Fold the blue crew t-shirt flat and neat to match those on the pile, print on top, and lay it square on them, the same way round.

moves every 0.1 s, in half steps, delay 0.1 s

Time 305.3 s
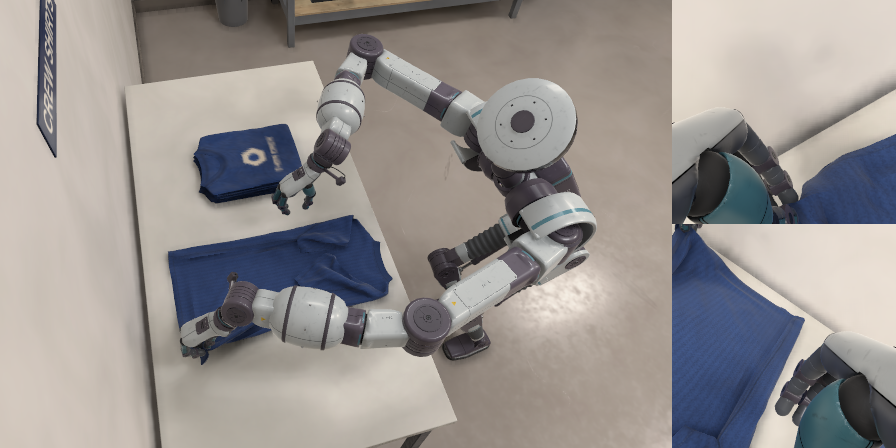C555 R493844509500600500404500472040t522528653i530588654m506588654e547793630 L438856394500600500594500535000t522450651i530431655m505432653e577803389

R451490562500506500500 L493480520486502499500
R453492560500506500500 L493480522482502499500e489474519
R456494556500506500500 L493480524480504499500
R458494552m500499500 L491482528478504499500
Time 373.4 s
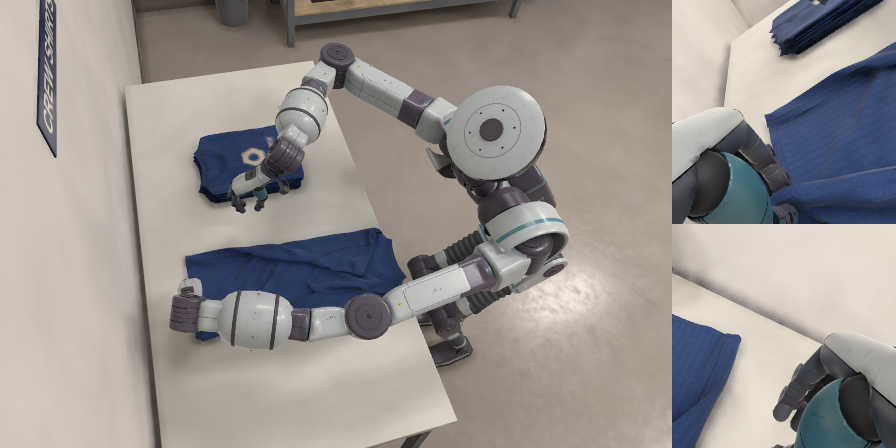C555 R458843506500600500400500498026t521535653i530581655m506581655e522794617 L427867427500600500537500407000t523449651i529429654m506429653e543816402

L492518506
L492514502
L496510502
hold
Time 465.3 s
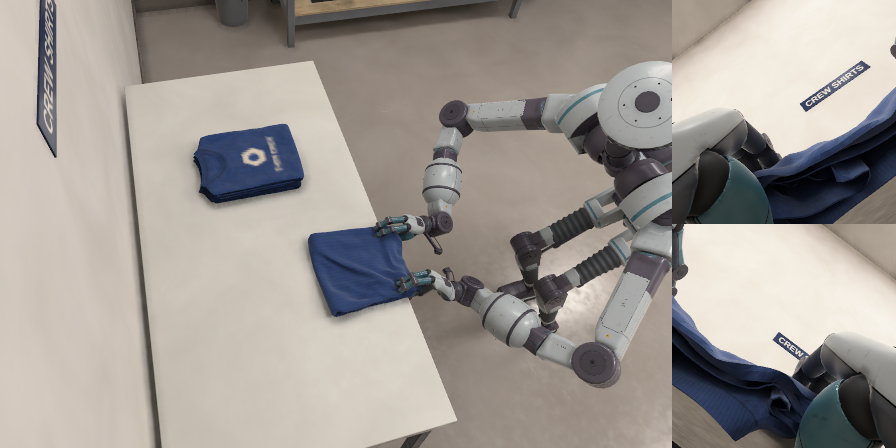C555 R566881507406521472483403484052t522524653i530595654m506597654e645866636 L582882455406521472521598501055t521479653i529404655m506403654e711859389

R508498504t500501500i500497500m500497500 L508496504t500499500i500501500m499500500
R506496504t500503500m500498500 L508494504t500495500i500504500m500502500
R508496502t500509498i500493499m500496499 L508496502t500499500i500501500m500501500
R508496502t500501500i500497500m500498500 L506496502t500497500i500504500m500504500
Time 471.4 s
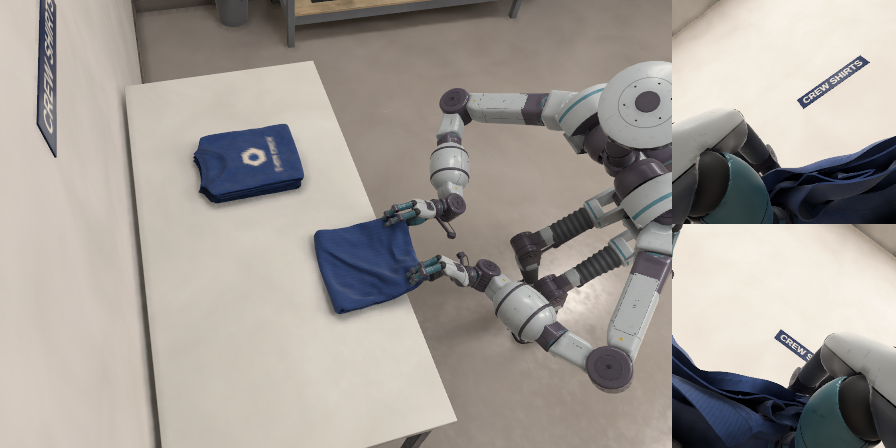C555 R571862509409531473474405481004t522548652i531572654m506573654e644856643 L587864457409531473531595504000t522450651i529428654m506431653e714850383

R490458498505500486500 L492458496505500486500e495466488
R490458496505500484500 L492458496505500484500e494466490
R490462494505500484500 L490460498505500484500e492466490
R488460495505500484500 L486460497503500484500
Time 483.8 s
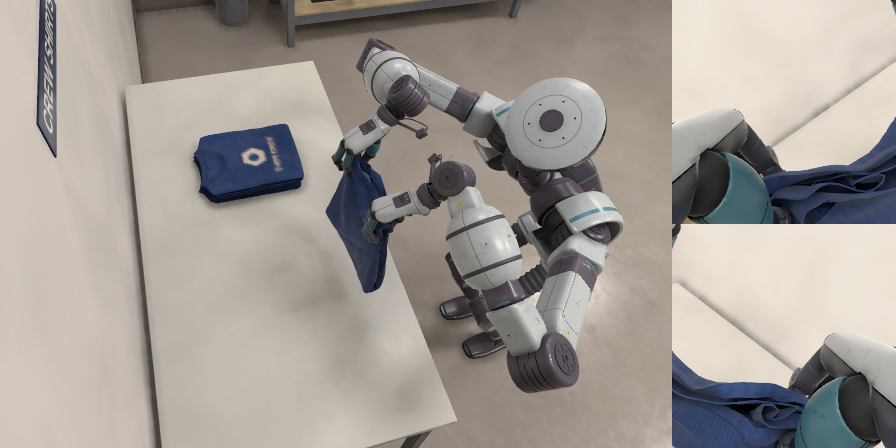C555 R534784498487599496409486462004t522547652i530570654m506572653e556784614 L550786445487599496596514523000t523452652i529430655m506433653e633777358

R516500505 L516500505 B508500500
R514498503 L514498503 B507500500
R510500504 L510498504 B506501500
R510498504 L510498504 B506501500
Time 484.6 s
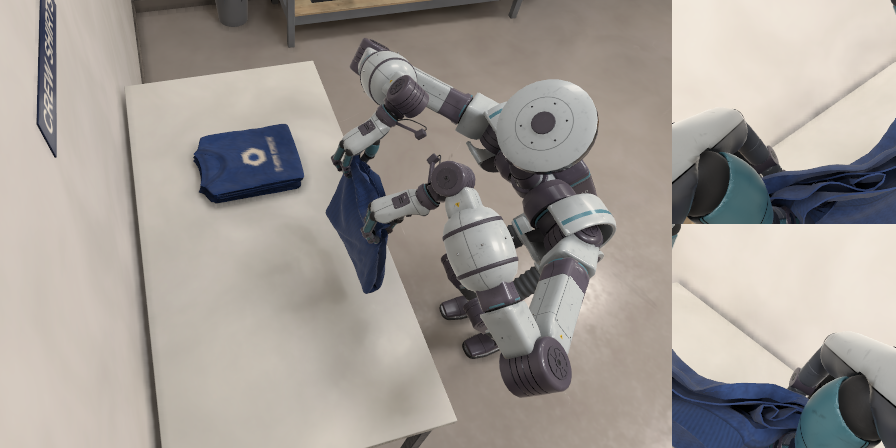C555 R533785497487599496409486462004t522547652i530570654m506572653e551784614 L549786445487599496596514523000t523452652i529430655m506433653e629777356

R504498502 L504500500
hold
hold
R500498500
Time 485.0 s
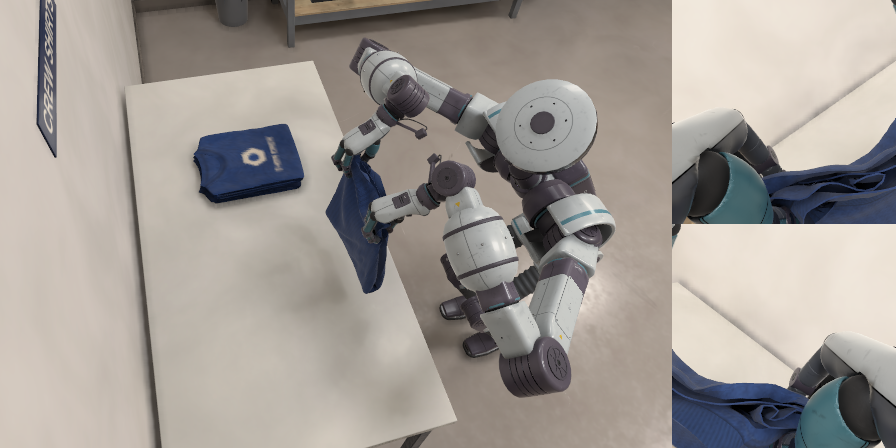C555 R534785498487599496409486462004t522547652i530570654m506572653e551784614 L549786445487599496596514523000t523452652i529430655m506433653e629777356

hold
hold
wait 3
B500499500
B501497500
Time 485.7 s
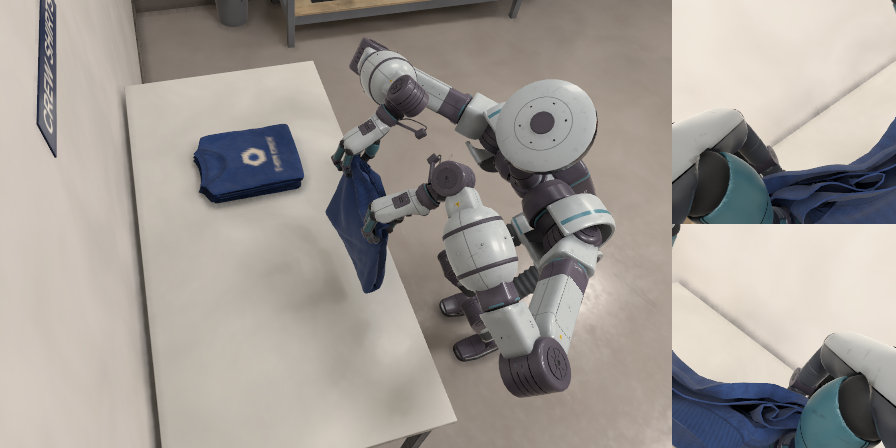C555 R534784498487599496409486462004t522547652i530570654m506572653e551784614 L549786445487599496596514523000t523452652i529430655m506433653e629777356

B501494500
B502490500
B502487500
B503484500
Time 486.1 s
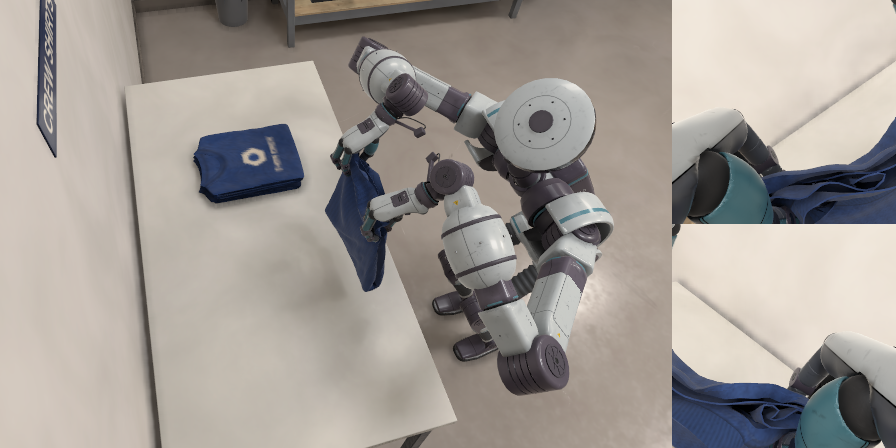C555 R533784499487599496409486462004t522547652i530570654m506572653e550784616 L548786447487599496596514523000t523452652i529430655m506433653e628777358

B503482500
B503479500
B504477500
B505474499
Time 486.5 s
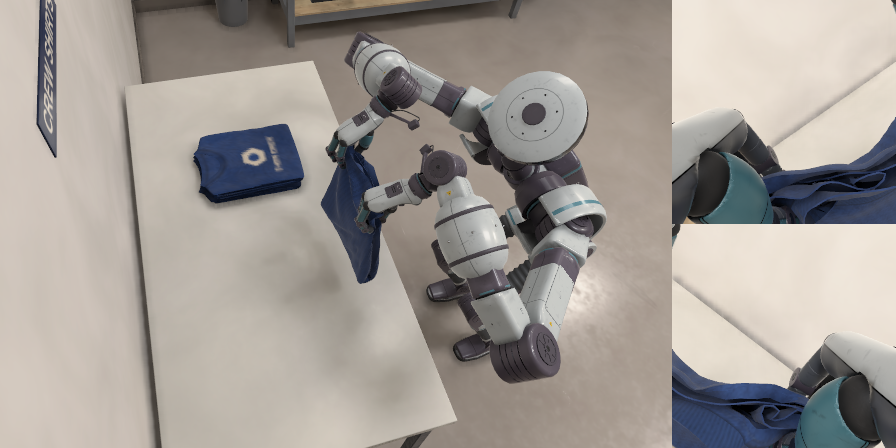C555 R529784506487599496409486462004t522547652i530570654m506572653e547784622 L545786454487599496596514523000t523452652i529430655m506433653e624777365

B505472499
B505470500
B506468500
B506466500
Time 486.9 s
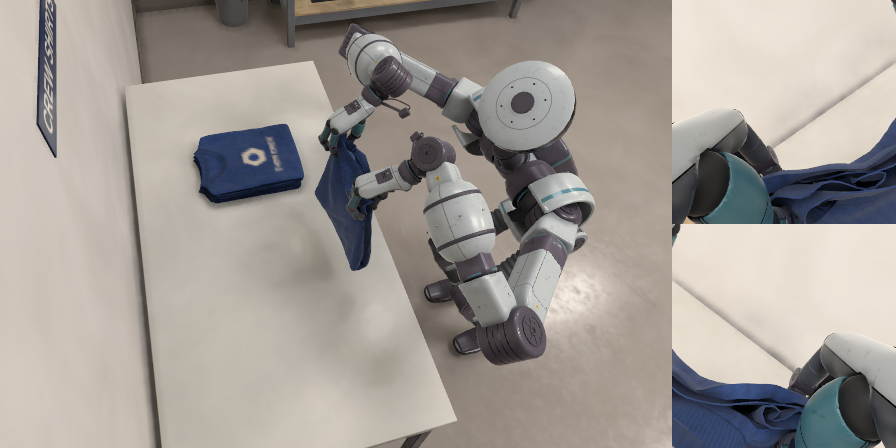C555 R524784517487599496409486462004t522547652i530570654m506572653e542784633 L539786465487599496596514523000t523452652i529430655m506433653e619777375

B506464499
B506463500
B507462500
B507461500
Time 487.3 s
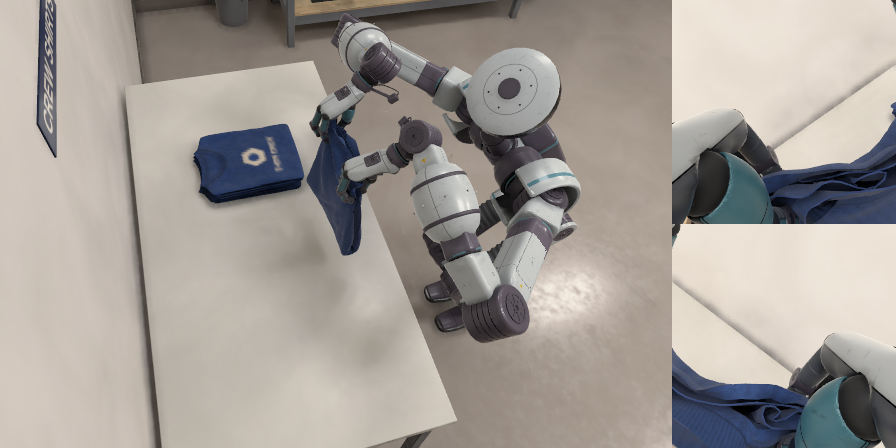C555 R517784531487599496409486462004t522547652i530570654m506572653e535784647 L533786478487599496596514523000t523452652i529430655m506433653e612777389

B507460499
B507459499
B507459499
B507459500
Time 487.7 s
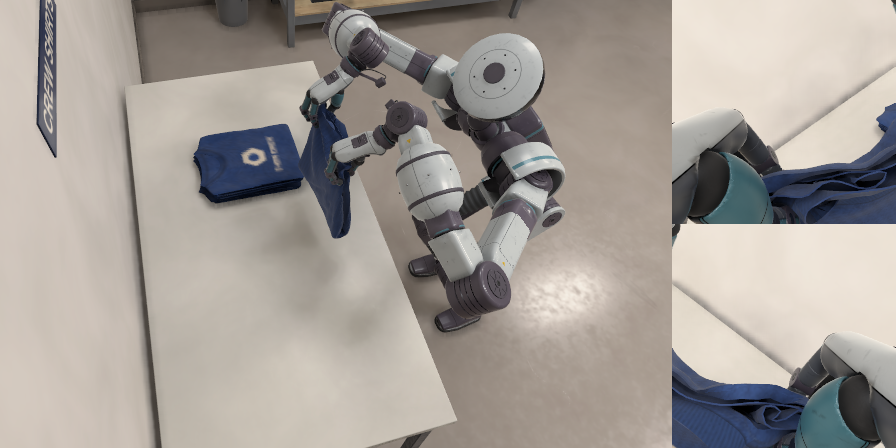C555 R510784546487599496408486462004t522547652i530570654m506572653e527784662 L525786494487599496596514523000t523452652i529430655m506433653e604777404

B507459500
B508459500
B508459500
B507460500
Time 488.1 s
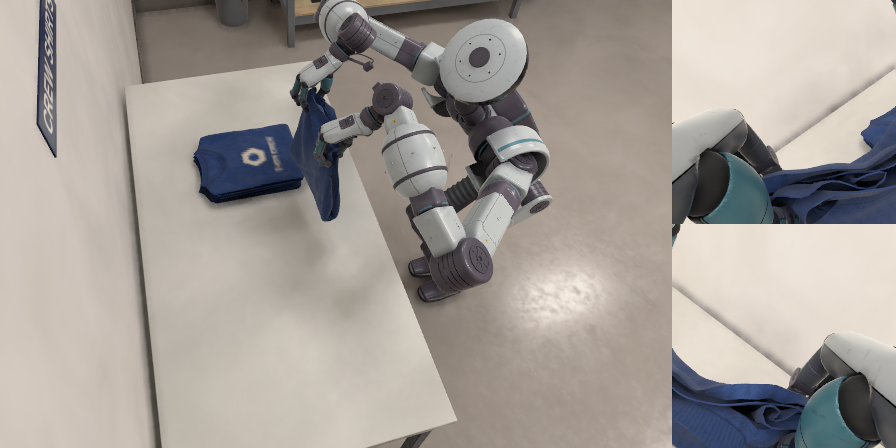C555 R502784562487599496408486462004t522547652i530570654m506572653e520784678 L517786509487599496596514523000t523452652i529430655m506433653e596777420

B506461499
B506462499
B507463500
B507465500
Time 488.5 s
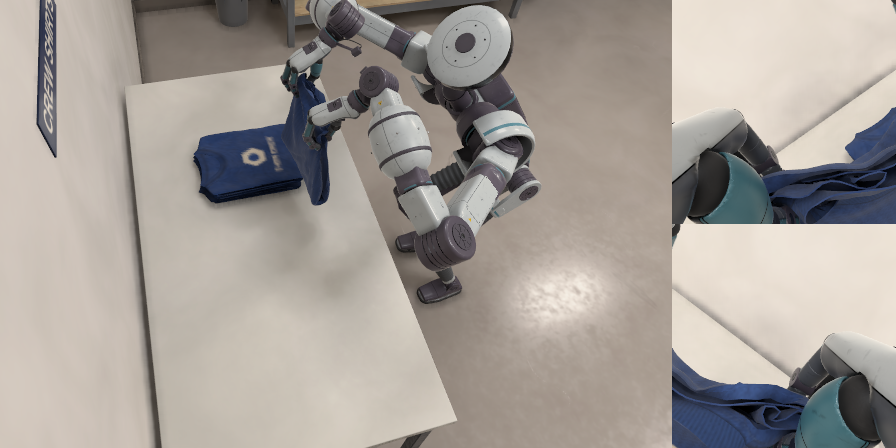C555 R494784577487599496408486462004t522547652i530570654m506572653e512784693 L510786525487599496596514523000t523452652i529430655m506433653e588777435

B506467500
B505469499
B505471500
B505473500
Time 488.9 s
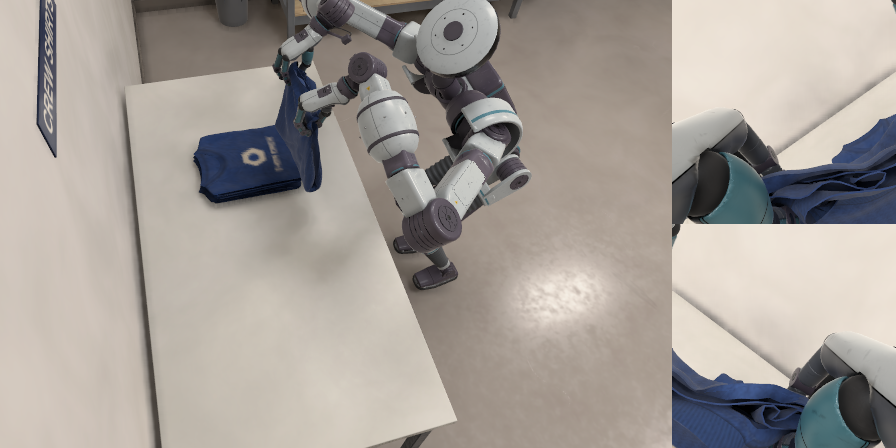C555 R487785590487599496408486462004t522547652i530570654m506572653e506784706 L503786538487599496596514523000t523452652i529430655m506433653e582777448

B504475500
B504477499
B503480499
B503483500
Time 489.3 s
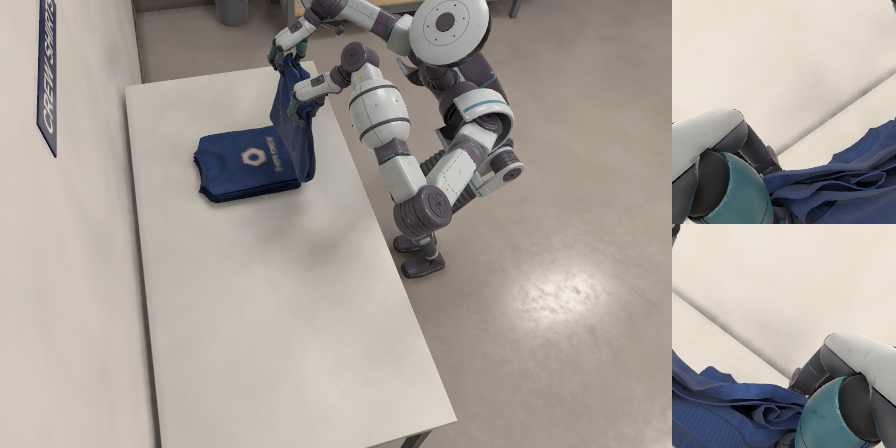C555 R483784600487599496408486462004t522547652i530570654m506572653e501784716 L498786548487599496596514523000t523452652i529430655m506433653e577777458

B502486500
B502489500
B502492500
B501495500
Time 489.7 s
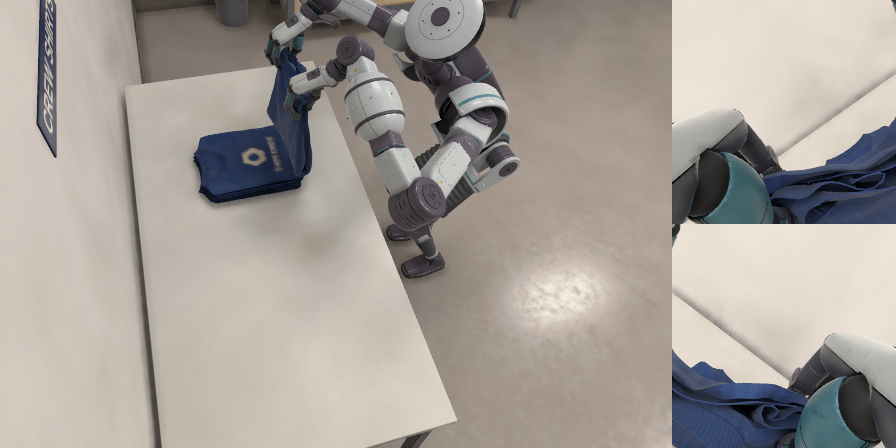C555 R480784606487599496408486463004t522547652i530570654m506572653e499784722 L495786553487599496596514523000t523452652i529430655m506433653e574777463

hold
hold
hold
hold
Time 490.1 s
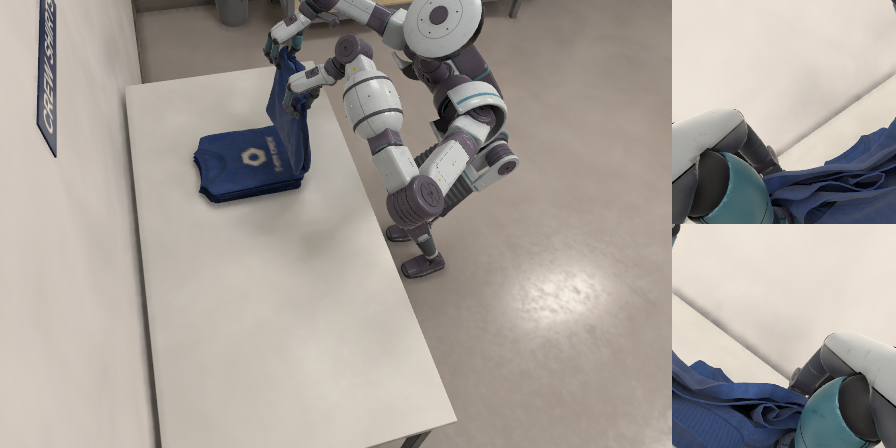C555 R480784607487599496408486463004t522547652i530570654m506572653e498784723 L495786554487599496596514523000t523452652i529430655m506433653e573777464

hold
hold
hold
hold
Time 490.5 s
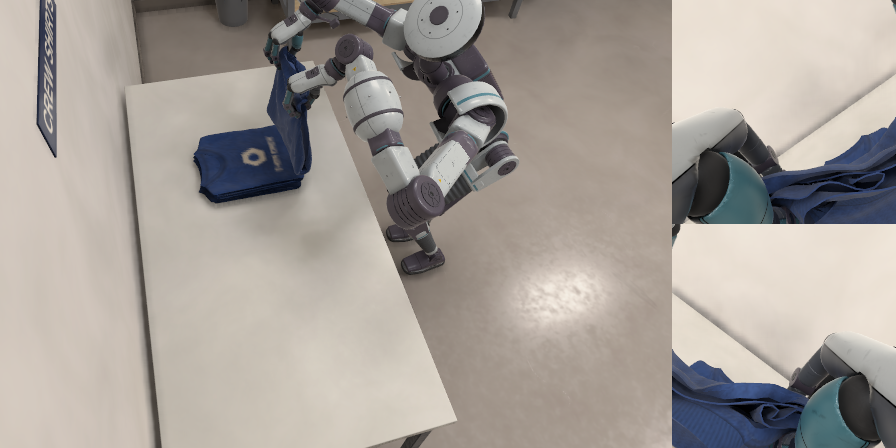C555 R480784607487599496408486463004t522547652i530570654m506572653e498784723 L495786554487599496596514523000t523452652i529430655m506433653e574777464

R498506506502500496500 L498506506502500496500
R495514512502500494500 L497514512502500494500
R491520516502500492500 L493518516502500492500
R493520518504500490500 L493520518502500490500
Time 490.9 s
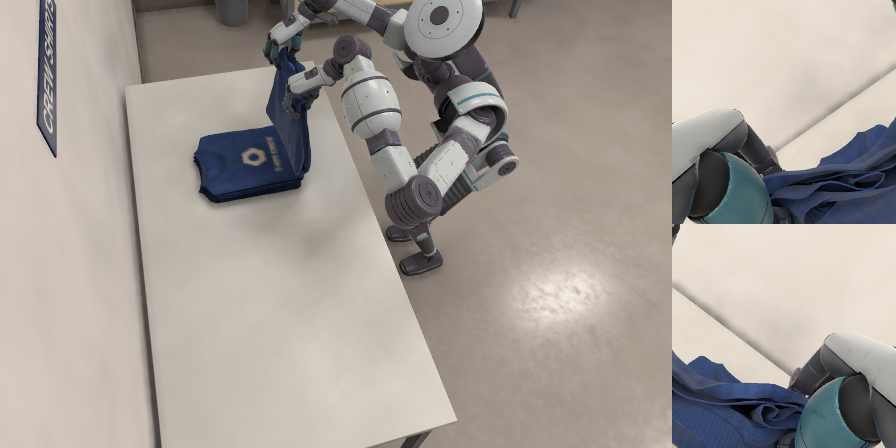C555 R479786608490599497408489462004t522547652i530570654m506572653e498785724 L495788556490599497597511523000t523452652i529430655m506433653e572777465

R495522514503500488500 L493520516503500488500
R494522510503498488500 L495522512505500488500
R492524506505498486500 L494524506505498486500
R490526502505500484500 L492526502505500484500
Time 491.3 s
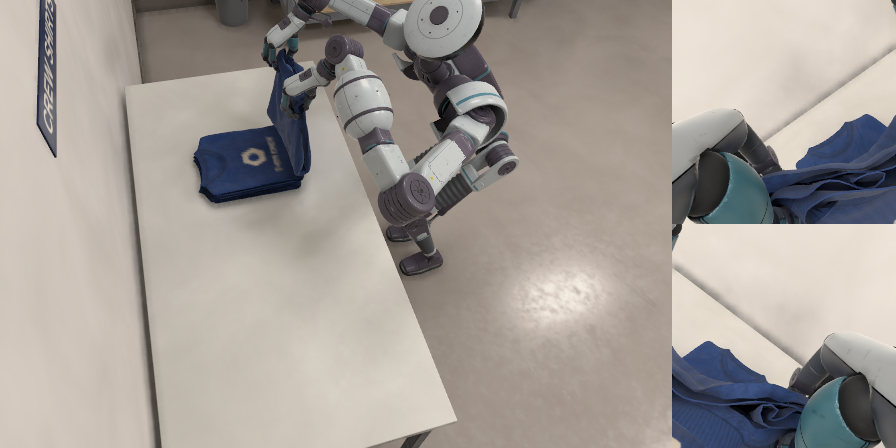C555 R478791611498600499408498461004t522547652i530570654m506571653e499788726 L494792559498600500597502523000t523452652i529430655m506433653e568778467

R486528497505500484500 L484526497505500484500
R480526493505500484500 L478528493505500482500
R476526491507500482500 L476526491505500482500
R474528491507500482500 L476526491505500482500
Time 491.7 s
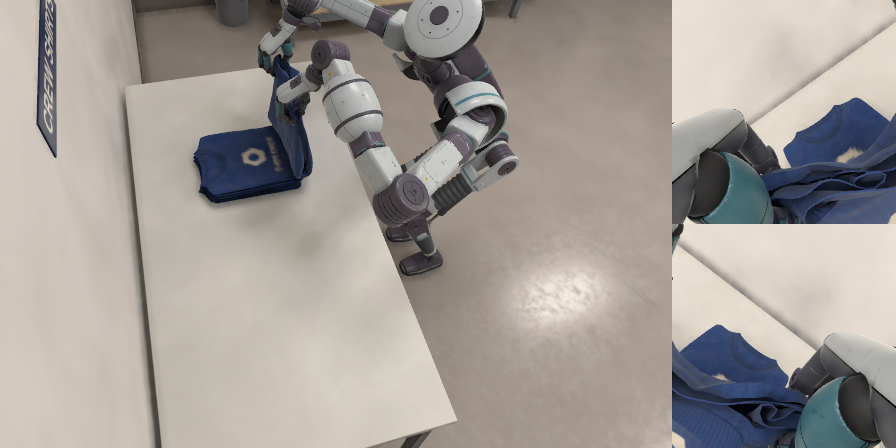C555 R475797611510599503408511462004t522547652i530570654m506571653e498790724 L491798559511599503597488523000t523452652i529430655m506433653e565781469

R474526493505500482500 L474526491505500484500e488508507
R476524493505500484500t503523491 L474526493505500484500
R476524493505500484500i499486495e493500486 L474522491505500484500
R474524491505500484500e495490488 L474524491505500484500
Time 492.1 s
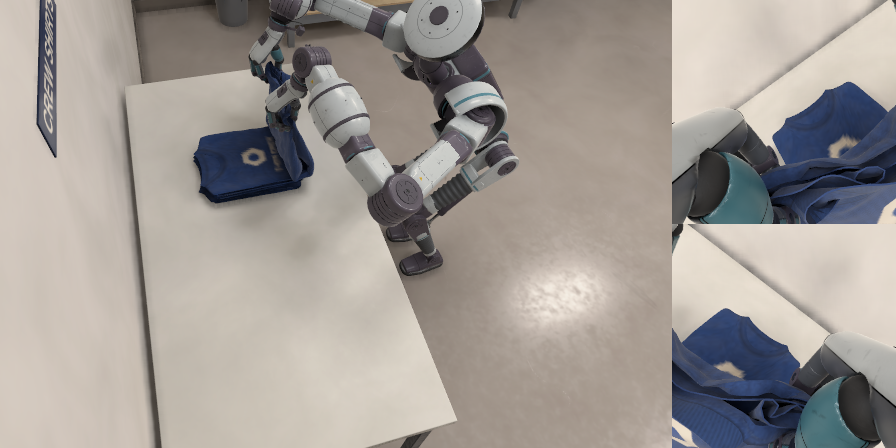C555 R471802609523597507411524462004t522547652i530570653m506571653e495793719 L486804557523597507594475522000t523452652i529430655m506433653e562783471

R472522491505500486500m501494498e498480490 L474524491503500486500m500505498
R474522491503500486500e495488486 L474524493503500486500
R474520491503500486500 L474518491503500486500
R474520493503502488500i499486495m500494498 L474518493505500488500
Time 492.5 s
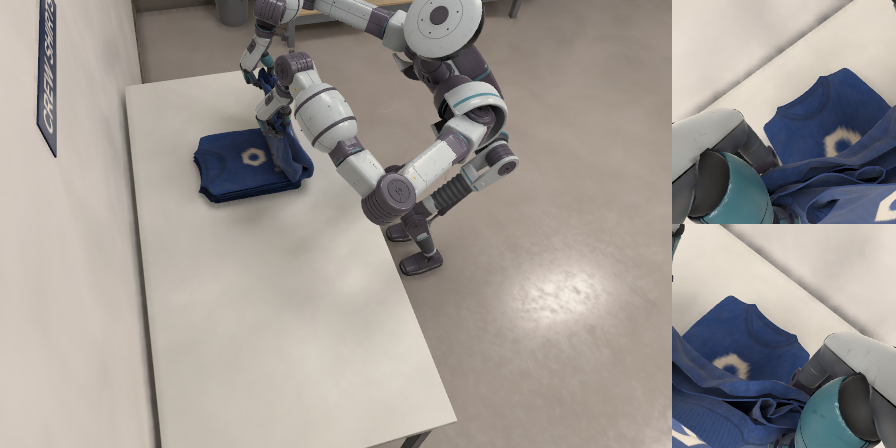C555 R465807608534593510414536463004t522546653i530570654m506571653e494790717 L481808555534593510591464522000t523452652i529430655m506433653e558786473

R476518493504500490500 L476518493503500488500e488504509
R478514493504500490500t503524491 L478516493504500490500e488494511
R480512493504500490500i499485494 L480510493504500492500e492486508
R484510495502500492500m500494498 L484510495502500492500e496484506
